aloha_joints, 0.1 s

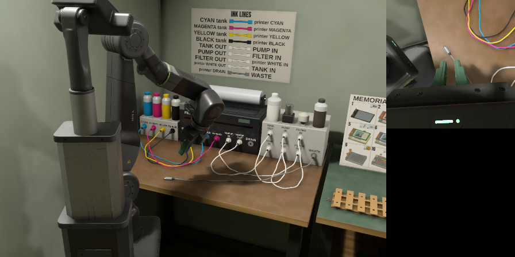R joints 48 16 101 30 72 -115, 319 -209 138, 28 41 -87, 82 -57 0, 15. Torso joints 365. Camera -968 -224 737, 93 -1 -37, -1 -100 0
[0.835, 0.283, 1.768, 0.532, 1.261, -2.004, 0.14, 0.365]

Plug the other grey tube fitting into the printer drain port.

[0.766, 0.311, 1.865, 0.541, 1.181, -2.111, 0.14, 0.365]
